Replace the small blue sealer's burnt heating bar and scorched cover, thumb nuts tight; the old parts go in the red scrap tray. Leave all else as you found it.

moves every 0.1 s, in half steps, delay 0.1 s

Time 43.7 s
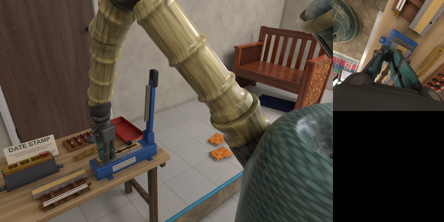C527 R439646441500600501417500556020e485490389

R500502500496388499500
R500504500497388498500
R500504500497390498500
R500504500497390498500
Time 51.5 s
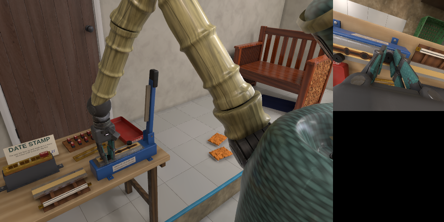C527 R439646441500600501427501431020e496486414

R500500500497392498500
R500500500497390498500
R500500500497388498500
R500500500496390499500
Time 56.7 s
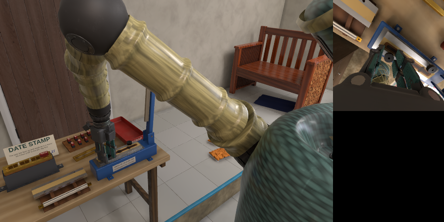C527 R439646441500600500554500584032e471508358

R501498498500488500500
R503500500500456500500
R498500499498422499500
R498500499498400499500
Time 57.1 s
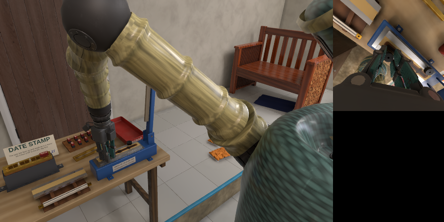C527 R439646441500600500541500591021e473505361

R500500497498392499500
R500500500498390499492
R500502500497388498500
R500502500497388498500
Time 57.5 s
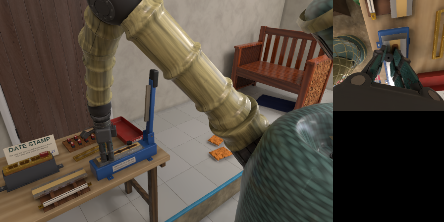C527 R439646441500600501466499594021e480496376

R500502500496390499500
R500502500496390499500
R500502500496390499500
R500502500497388498500
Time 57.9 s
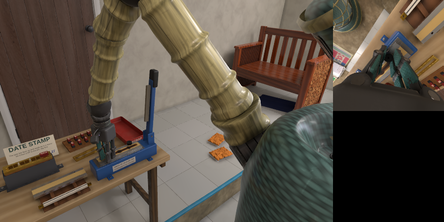C527 R439645441500600501407500538021e487489393

R500504500497390498500
R500504500497390498500
R500504500497390498500
R500504500497390498500
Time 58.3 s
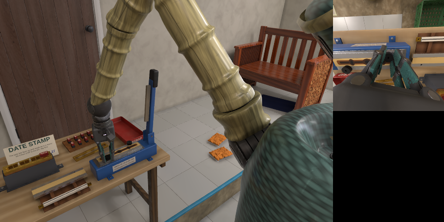C527 R439645441500600501410500457020e495486410

R500504500497390498500
R500504500497388498500
R500502500498390499500
R500502500498390499500e539518592
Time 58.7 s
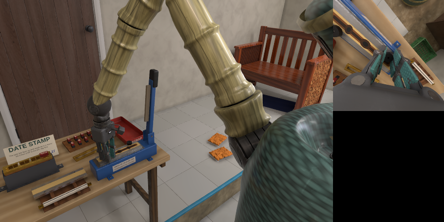C527 R439645441500600500470500404020e502486427

R500502500498390499500
R500502500497388498500
R500502500497390498500
R500500500497390498500
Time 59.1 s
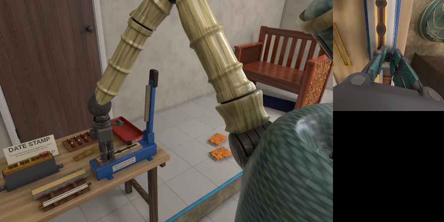C527 R439645441500600501551501414020e510491445

R500500500498394499500
R500500500500404500500e534544579
R501502498500424500500
R501502498500456500500
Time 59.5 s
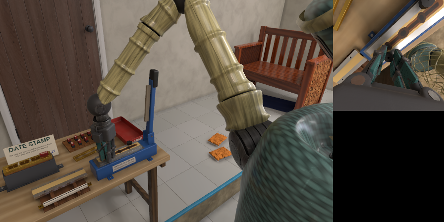C527 R439645442500600500597500474020e518500464

R501502498500484500500
hold
hold
R500482500500508500500e502480480
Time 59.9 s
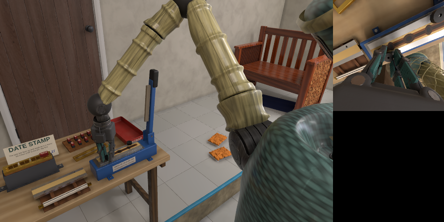C527 R439645441500600501600500495020e520502469

R496464505499518502500e508458454
R486454519503542512500e511442434
R477456535509566521500
R468468544506578529500
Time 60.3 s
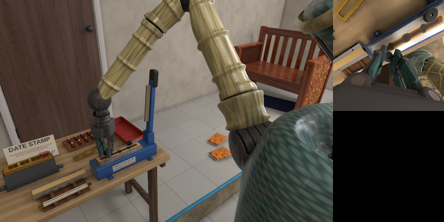C527 R438639444496600501598504479020e522495461

R464484550504582535500
R465494551500586534500
R467498550494590533500
R468506548487590528500
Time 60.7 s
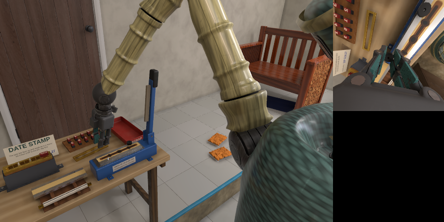C527 R431635454477597511565524428020e517484439

R468518548480592520500
R472534542474592508500
R480544535471590499500
R487550525471586489500
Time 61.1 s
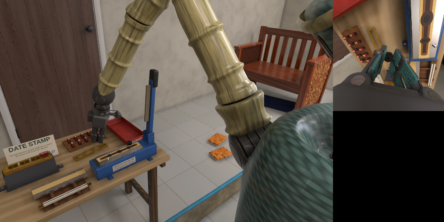C527 R424638464473595515501516401020e505486431

R493554517471584482500
R496560509476580478500
R498564506481574479500
R499562502488554486500e443552508
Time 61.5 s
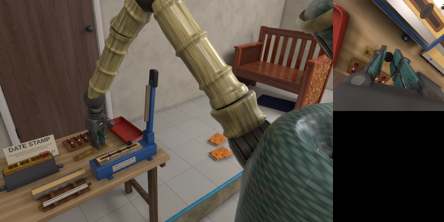C527 R421650468492600505443500418020e490497433

R501556498495532494500
R504542498498514499500
R501528498
R501512498
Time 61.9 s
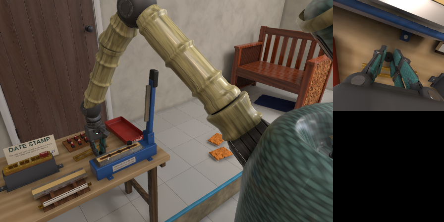C527 R421663468501600500422500438020e480506434

hold
hold
R500500500500500500500
hold
hold
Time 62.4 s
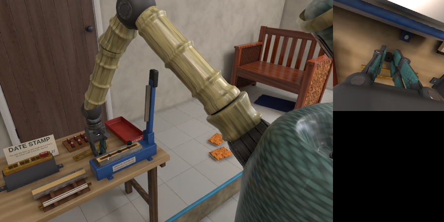C527 R421664468500600500422500438020e480507434

hold
R500500500500500500500
hold
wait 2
R501500498500500500514
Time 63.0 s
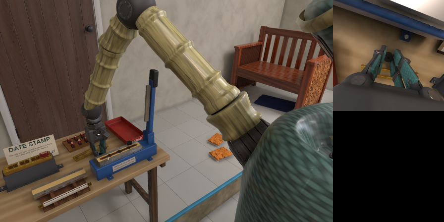C527 R421664468500600500421500438020e480507435

hold
hold
hold
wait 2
R500480497
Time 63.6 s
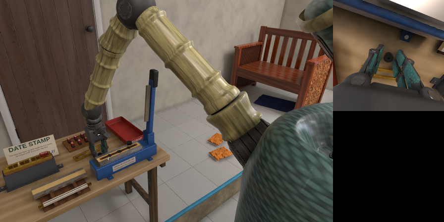C527 R421664468500600499421500438034e480507435

R500460497502504501500
R501440498504534508500
R501432498507568515500
R504432498505588524500
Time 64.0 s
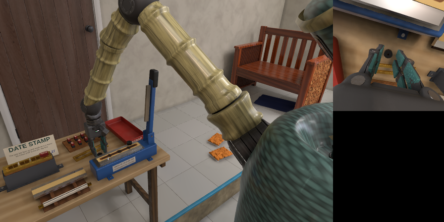C527 R421657468498600501416498446034e483502430

R508438499505596531500
R516446502501598536500
R519450501497600535500
R526456499489598532500
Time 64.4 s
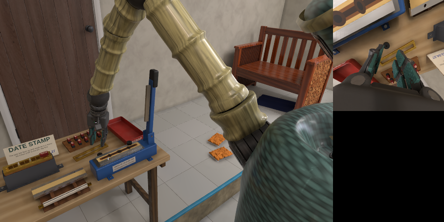C527 R423644468480598510403479513034e489491416

R531462498485598528500
R540470499478598524500
R543478499474600518500
R546486498472600515500
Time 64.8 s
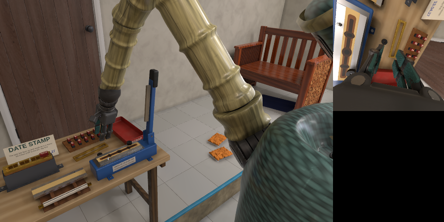C527 R430635468471594517444468576034e496485407

R547490497472598512500e475508428
R550496496471598506500
R553498499468600499500
R552504496469600492500
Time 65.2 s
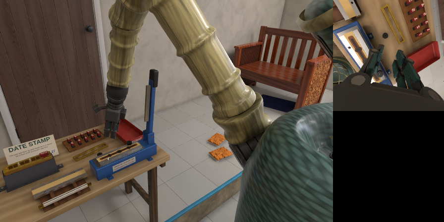C527 R440633468476596516514487598034e490486391

R552508496469598488500
R556516498474598484500
R556526498478594482500
R538540498488574486500
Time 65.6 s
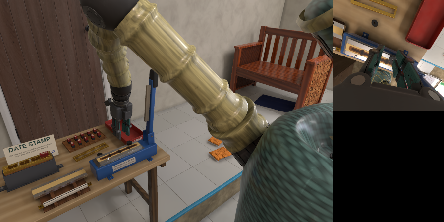C527 R451635468492600505577503564034e474501373

R520550500493548493500
R510544500498524496500
R504532501
R501516498
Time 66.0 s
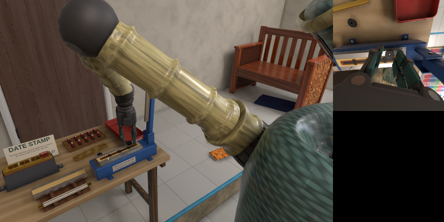C527 R457645468500600500596500528034e464513373

hold
hold
hold
hold
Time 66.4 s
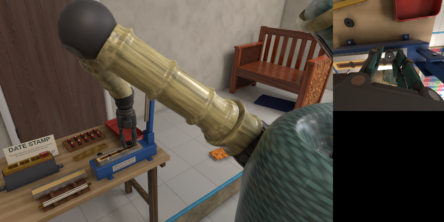C527 R457647468500600500596500528034e463514374

R502498501500498500480
R502498504
R500498503499498502500
R499498502499492502500
R499498502500460500500
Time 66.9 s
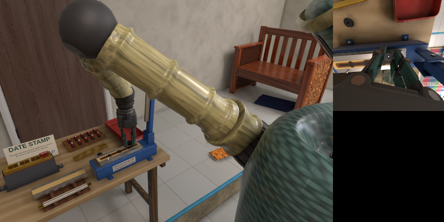C527 R457647468500600500596500529022e463513375

R499498502500426500500
R499500502500406500490
R499500502498398499500
R499500502498396499500
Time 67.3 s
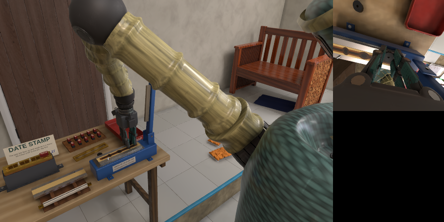C527 R457646468500600500573500569022e468506382

R497500500497396500500
R497500500497394500500
R497502500497394500500
R498502499496394499500
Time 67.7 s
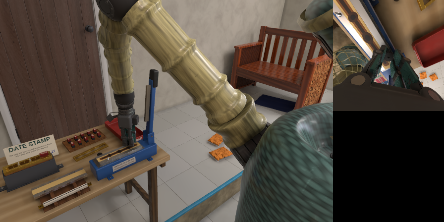C527 R458646468501600501504499600022e478496394

R498502499496396499500
R498502499496396499500
R498502499496396499500
R498502499496396499500
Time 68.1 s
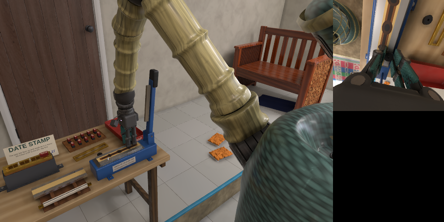C527 R457646469500600501433500574022e490489409

R500502497496396499500
R500504497496394499500
R500504497497394498500
R500504497497394498500
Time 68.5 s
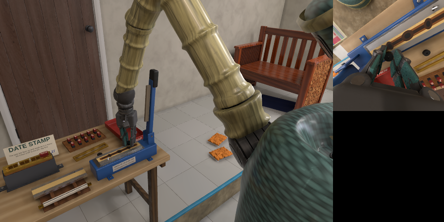C527 R457646469500600501400500506022e500486423

R500504497497398498500
R501504496498410499500e545504564
R501504496498428499500
R501504496497456500500
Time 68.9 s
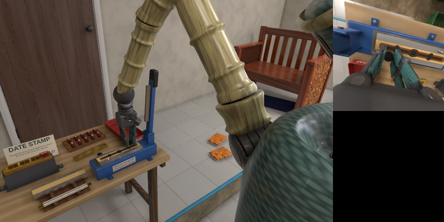C527 R457646469500600501422501438022e510485435

hold
hold
R500500497500500500500
hold
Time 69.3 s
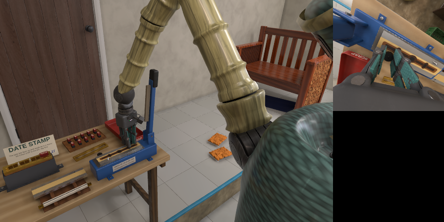C527 R457646469500600501435500424022e513486440

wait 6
R501500498500500500510
R501502498500502500500
R500504497500510500500
R500502497500540500500
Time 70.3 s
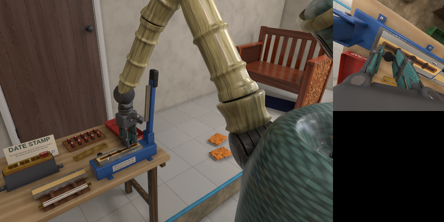C527 R457646469500600501435500424032e513486440

R501498498500572500500
R501498498500590500500
R501498498502598501500
R502498501502602501500
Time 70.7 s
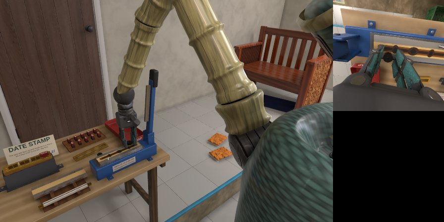C527 R457646468500600500408500461032e507486432

R500498500502602501500
R500498500502602501500e455510443
R500500500502600501500
R501500498500600500500
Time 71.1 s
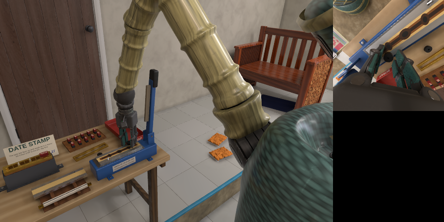C527 R457646468500600500407500537032e497487418

R501498498500600500500
R498498499502600501500
R500498500503600500500e451528435
R501498498502600501500
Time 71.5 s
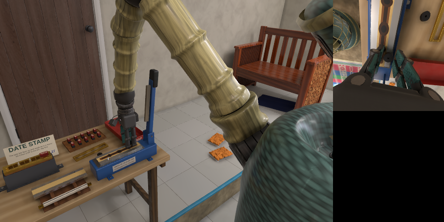C527 R457646468500600500457500590032e486491404

R501498498502602501500
R501498498502602501500
R498500499502598501500
R500500500502586501500
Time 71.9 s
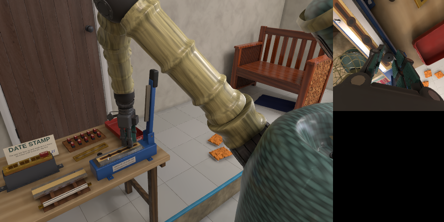C527 R457646468500600500532500595032e475499390

R502500501500570500500
R500498500500540500500
hold
R501500498500502500500
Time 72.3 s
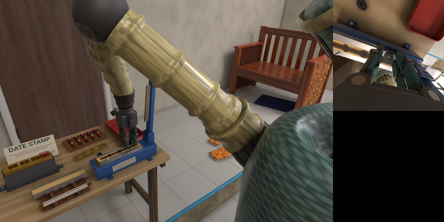C527 R457646468500600500574500567032e468507381

hold
hold
R501498498500496500482
R503498500500488500500
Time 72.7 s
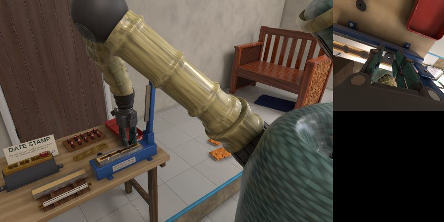C527 R457646468500600500575500566032e468507381

R502498501500460500500
R500500500500428500500
R500500500498408499500
R500500500498400499500
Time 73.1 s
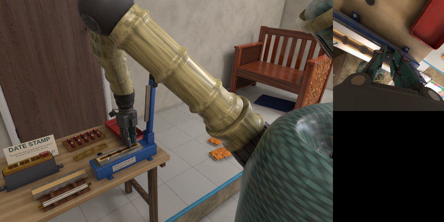C527 R457646468500600500553500585021e472502386

R500500500498400499490
R500500500497398500500
R500500500497398500500
R500502500497398500500
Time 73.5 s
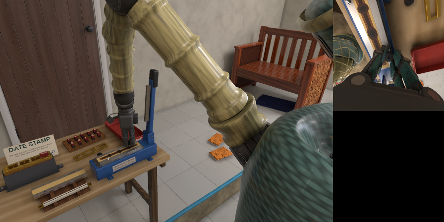C527 R457646468500600501480499598021e482493399

R500502500498398499500
R498502499497398498500
R500502500497400498500
R500502500496400499500
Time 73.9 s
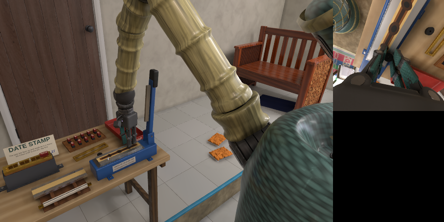C527 R457646468500600501418500557020e493488413

R500502500497398500500
R500504500498398499500
R498504499498398499500
R498504499498402499500e549502570
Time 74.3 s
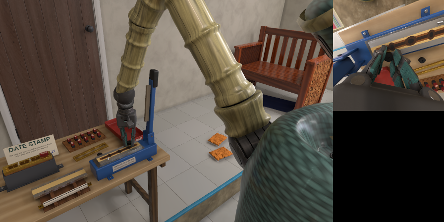C527 R457646468500600501401500484020e503485426

R498504499496414499500
R500504500496430499500
R498504499497458500500
R498504499
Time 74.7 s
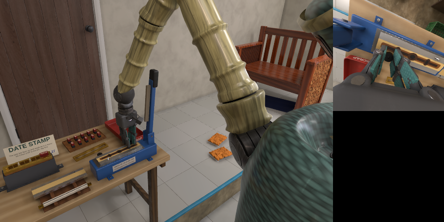C527 R457646468501600500431500428020e512486439

hold
R498504499500502500500
hold
R500500500500500500500
hold
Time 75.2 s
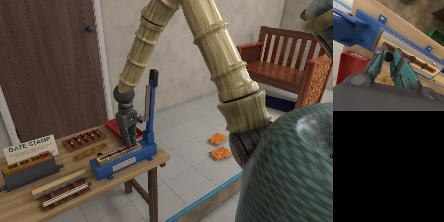C527 R457646468500600500436500423020e513486440

hold
hold
R500500500500500500500
hold
hold
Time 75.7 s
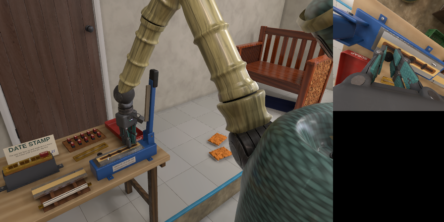C527 R457646468500600500437500422020e514486440

hold
R500500500500502500512
R500502500500506500500
R500504497500514500500
R500502497500542500500
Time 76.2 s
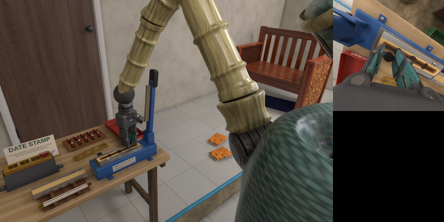C527 R457646469500600500435500424033e513486440

R501498498502572501500
R501496498502592501500
R501498498502600501500
R500500500502602501500
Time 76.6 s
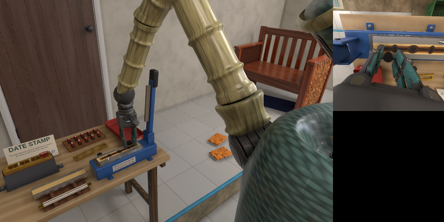C527 R457646468500600500405500470032e507485431

R500500500502602501500
R500498500502600501500e457508444
R501498498502600501500
R503498500500600500500
